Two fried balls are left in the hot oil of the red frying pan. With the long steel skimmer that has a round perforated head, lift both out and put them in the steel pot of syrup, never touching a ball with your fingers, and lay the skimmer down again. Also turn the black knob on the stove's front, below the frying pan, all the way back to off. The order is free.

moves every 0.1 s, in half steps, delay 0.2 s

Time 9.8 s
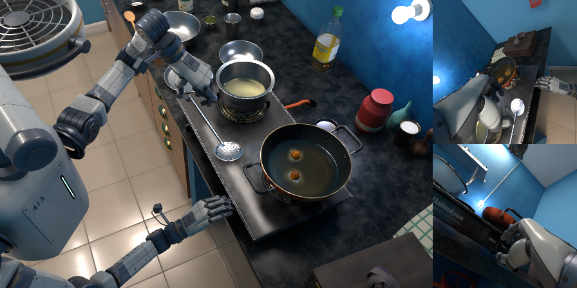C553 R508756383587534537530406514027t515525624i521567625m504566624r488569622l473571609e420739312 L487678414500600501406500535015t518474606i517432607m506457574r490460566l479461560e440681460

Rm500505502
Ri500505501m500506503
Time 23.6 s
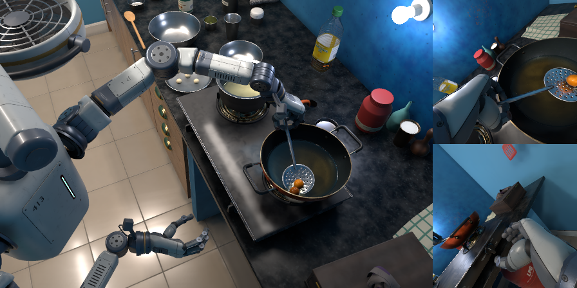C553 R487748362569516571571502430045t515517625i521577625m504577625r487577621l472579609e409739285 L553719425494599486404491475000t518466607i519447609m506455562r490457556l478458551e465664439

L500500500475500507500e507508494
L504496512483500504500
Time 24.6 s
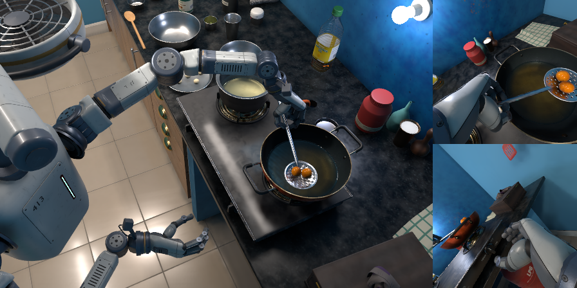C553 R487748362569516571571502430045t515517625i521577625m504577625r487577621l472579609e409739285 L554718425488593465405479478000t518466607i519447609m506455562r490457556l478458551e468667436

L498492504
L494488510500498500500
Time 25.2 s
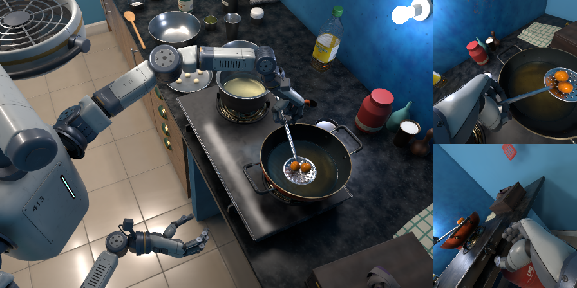C553 R487748362569515571571502430045t515517625i521577625m504577625r487577621l472579609e409739285 L551714429488593465405479475000t518466607i519447609m506455562r490457556l478458551e466666439

L456472564499486502500
L449474576499482502500
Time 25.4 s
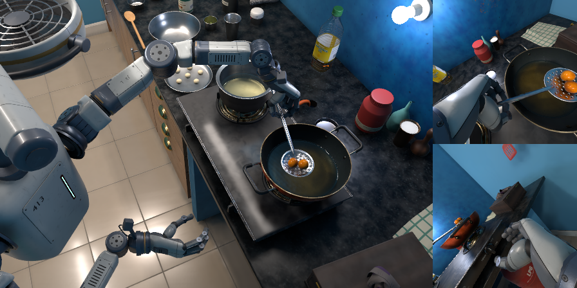C553 R487748362569515571571502430045t515517625i521577625m504577625r487577621l472579609e409739285 L549712433490593464406479473000t518466607i519447609m506455562r490457556l478458551e464665440

L441476586499480502500
L433480594500478500500
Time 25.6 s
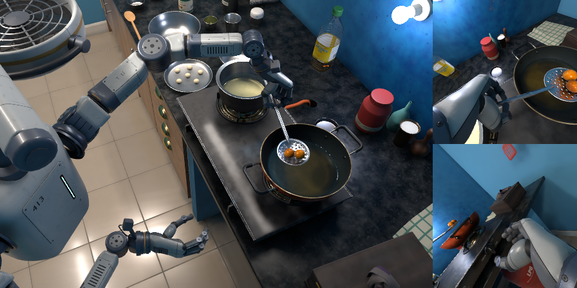C553 R487748362569515571571502430045t515517625i521577625m504577625r487577621l472579609e409739285 L542708443492593463409478465000t518466607i519447609m506455562r490457556l478458551e456664448

L432486595500478500500
L432494595499478502500
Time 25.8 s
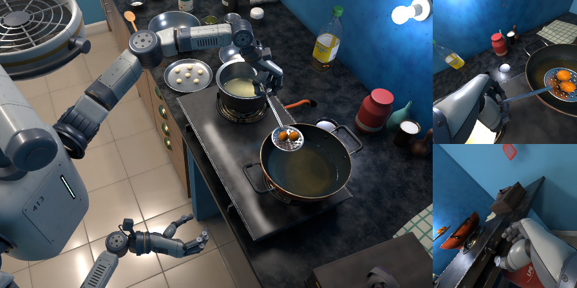C553 R487748362569515571571502430045t515517625i521577625m504577625r487577621l472579609e409739285 L535706453495593463412479458000t518466607i519447609m506455562r490457556l478458551e449667454

L434498596501478503500
L434500596501478503500
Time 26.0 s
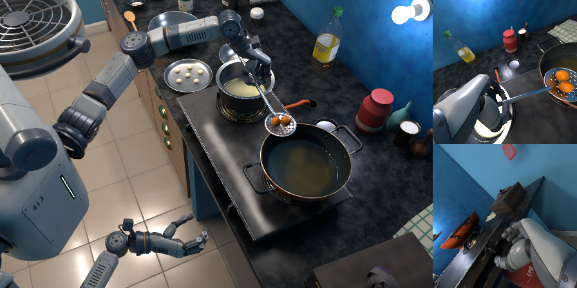C553 R487748362569515571571502430045t515517625i521577625m504577625r487577621l472579609e409739285 L530705461498593463415479452000t518466607i519447609m506455562r490457556l478458551e446670456

L432500597499478502500
L433504594499478502500
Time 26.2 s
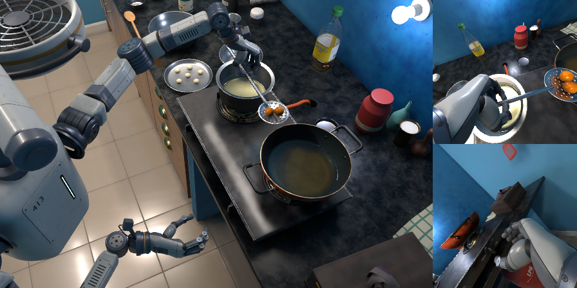C553 R487748362569515571571502430045t515517625i521577625m504577625r487577621l472579609e409739285 L523705471501593463419479445000t518466607i519447609m506455562r490457556l478458551e442678459

L438506587501478503500
L447504576501480503500
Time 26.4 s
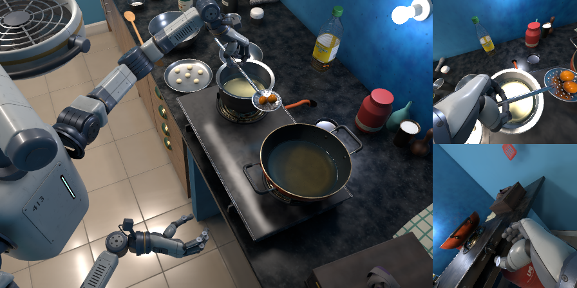C553 R487748362569516571571502430045t515517625i521577625m504577625r487577621l472579609e409739285 L514705484505592462425478437000t518466607i519447609m506455562r490457556l478458551e441688460

L454502565501484503500
L463502552502488501500
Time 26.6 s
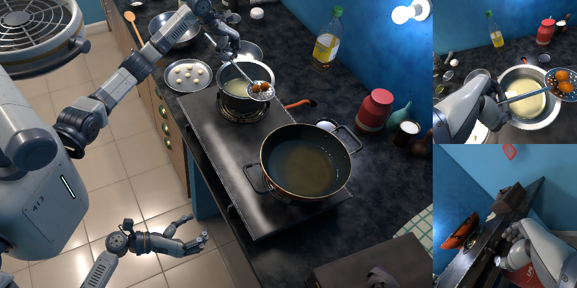C553 R487748362569516571571502430045t515517625i521577625m504577625r487577621l472579609e409739285 L509705492508592463430478432000t518466607i519447609m506455562r490457556l478458551e441690460

L471500540502492501500
L480500527502494501500
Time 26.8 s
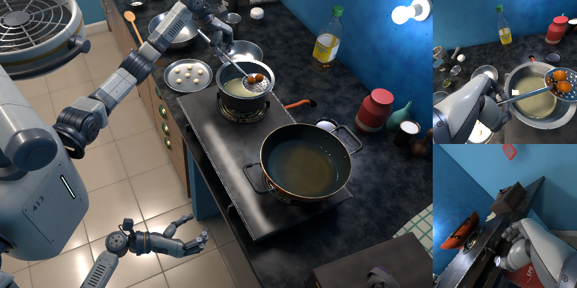C553 R487748362569516571571502430045t515517625i521577625m504577625r487577621l472579609e409739285 L505706498509592463434478428000t518466607i519447609m506455562r490457556l478458551e441690460

L489498515502496501500
L497500507
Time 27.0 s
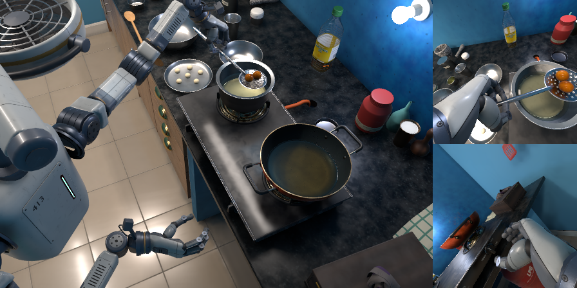C553 R487748362569516571571502430045t515517625i521577625m504577625r487577621l472579609e409739285 L503706501510593463435478427000t518466607i519447609m506455562r490457556l478458551e440690460

L498498504
hold
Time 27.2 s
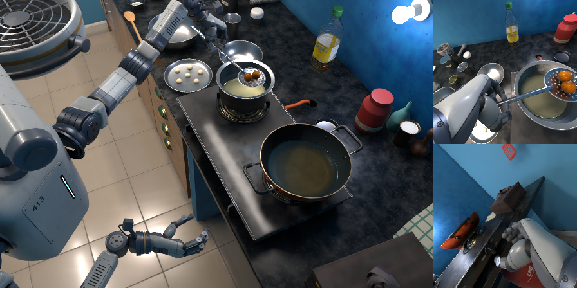C553 R487748362569516571571502430045t515517625i521577625m504577625r487577621l472579609e409739285 L502706502510593464436478426000t518466607i519447609m506455562r490457556l478458551e440689460

hold
L502506501
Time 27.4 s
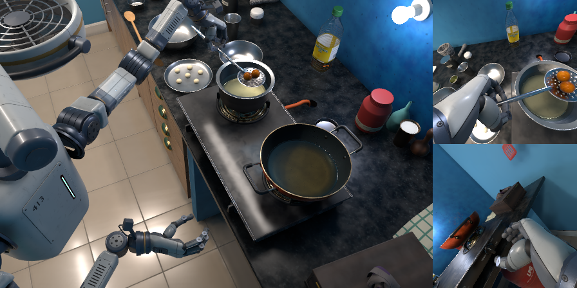C553 R487748362569516571571502430045t515517625i521577625m504577625r487577621l472579609e409739285 L502706502510593464436478426000t518466607i519447609m506455562r490457556l478458551e440689460

L501514503501500503500
L503524503506500507500
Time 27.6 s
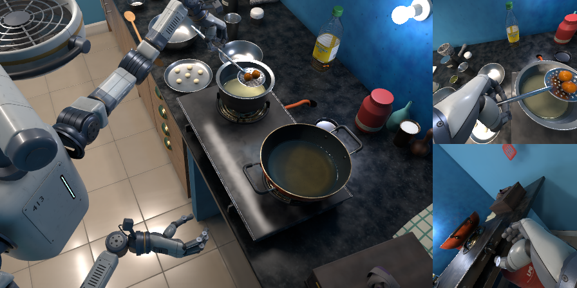C553 R487748362569515571571502430045t515517625i521577625m504577625r487577621l472579609e409739285 L502706502510593464436479426000t518466607i519447609m506455562r490457556l478458551e440689460

L507528503511500511500
L512518496515500515500t499487493i504518485
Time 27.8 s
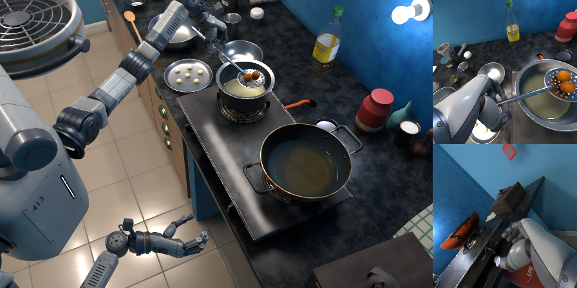C553 R487748362569516571571502430045t515517625i521577625m504577625r487577621l472579609e409739285 L502708503508593465437478426000t518466607i519447609m506455562r490457556l478458551e440690460

L513502490520500519500
L514486486523500523500
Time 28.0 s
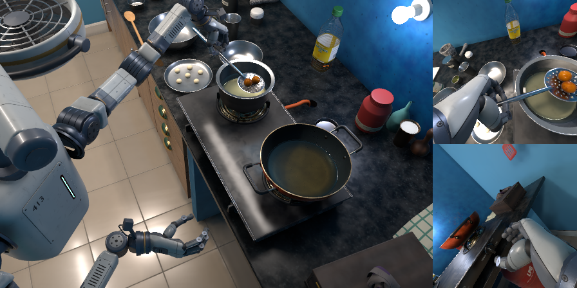C553 R487748362569516571571502430045t515517625i521577625m504577625r487577621l472579609e409739285 L503711503502596471438479424000t518466607i519447609m506455562r490457556l478458551e440690460

L514478486523500523500
L514472488525500523500
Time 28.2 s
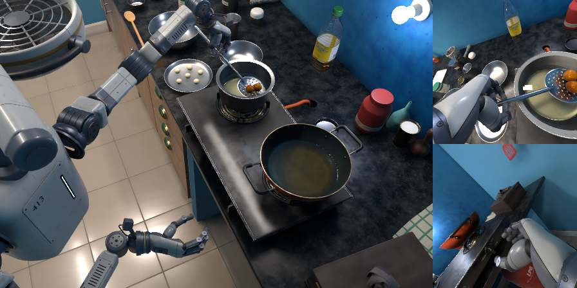C553 R487748362569516571571502430045t515517625i521577625m504577625r487577621l472579609e409739285 L505710501494598479440480423000t517466607i519447609m506455562r490457556l478458551e441687460

L508470490523500523500
L503462497521500522500
